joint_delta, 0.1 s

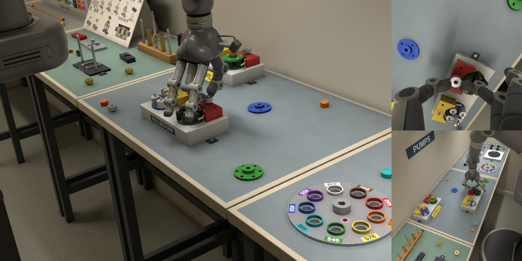R joints -33 51 -45 125 59 42 83, 479 -52 83, 0 1 -100, -93 -36 0, 18, tips 0 -23 158, 30 110 168, 0 18 160, -30 109 168. Torso joints 925. Base. Camera -175 -1113 602, 45 78 -44, 84 -54 -10

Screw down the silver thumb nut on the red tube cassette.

R456538451501535549732485t500510495i500497501m500486493r500498501 B500500500
